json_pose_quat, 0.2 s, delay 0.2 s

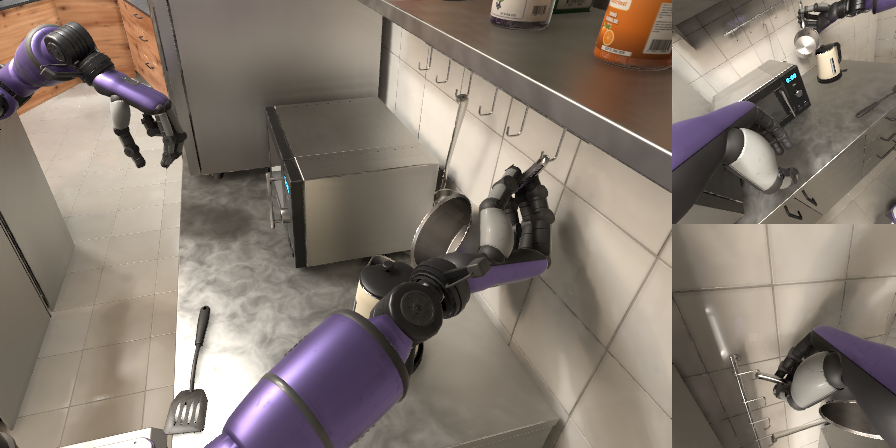R 1206 -178 434, 48 73 49, 83 -18 -54, 3, tips 25 67 216, 37 96 219, 7 95 219, -22 92 212, -48 99 192. L 519 451 250, 0 -18 -98, -98 21 -4, 46, tips 26 -46 218, 41 -118 220, 11 -118 220, -17 -71 116, -37 -68 104. Camera 728 -747 829, 20 78 -59, 97 -25 0
{"right": {"position": [1.206, -0.178, 0.434], "rotation": [0.635, -0.500, -0.085, -0.583], "gripper": 0.003, "thumb": [0.025, 0.067, 0.216], "index": [0.037, 0.096, 0.219], "middle": [0.007, 0.095, 0.219], "ring": [-0.022, 0.092, 0.212], "little": [-0.048, 0.099, 0.192]}, "left": {"position": [0.519, 0.451, 0.250], "rotation": [0.056, 0.625, -0.775, 0.069], "gripper": 0.046, "thumb": [0.026, -0.046, 0.218], "index": [0.041, -0.118, 0.220], "middle": [0.011, -0.118, 0.220], "ring": [-0.017, -0.071, 0.116], "little": [-0.037, -0.068, 0.104]}}

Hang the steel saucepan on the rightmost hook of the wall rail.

{"right": {"position": [1.211, -0.187, 0.431], "rotation": [0.606, -0.523, -0.162, -0.577], "gripper": 0.000, "thumb": [0.031, 0.087, 0.209], "index": [0.036, 0.085, 0.214], "middle": [0.007, 0.090, 0.216], "ring": [-0.021, 0.091, 0.211], "little": [-0.049, 0.095, 0.191]}, "left": {"position": [0.518, 0.451, 0.250], "rotation": [0.057, 0.625, -0.775, 0.068], "thumb": [0.027, -0.046, 0.218], "ring": [-0.017, -0.071, 0.115], "little": [-0.037, -0.068, 0.105]}}
